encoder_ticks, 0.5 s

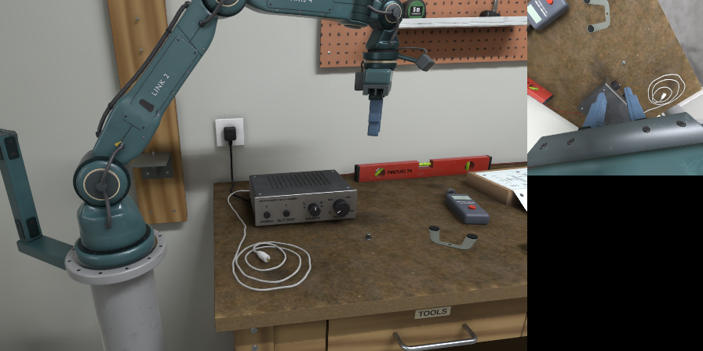R joints 44 33 68 3 80 36, 382 -373 1098, -2 1 -100, -99 -13 2, 33. Camera -396 -538 1271, 82 46 -34, 48 -88 -3
2546,2429,2822,2080,2956,2455,33

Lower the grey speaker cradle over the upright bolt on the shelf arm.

2578,2563,2681,2149,2965,2751,33
